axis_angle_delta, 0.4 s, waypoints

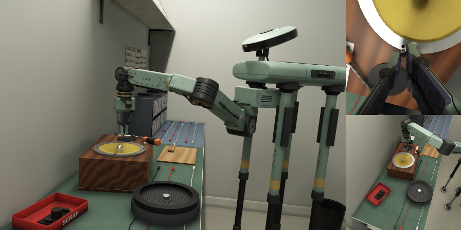R 770 -39 184, 0 1 -100, 99 14 0, 7. Base. Camera 882 1230 462, -25 -96 -15, -97 24 7

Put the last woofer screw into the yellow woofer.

position: 0.0 0.0 -1.2; rotation: -0.13 -0.01 -0.99 0.4; gripper: 0.5
base: 0.0 0.0 0.0
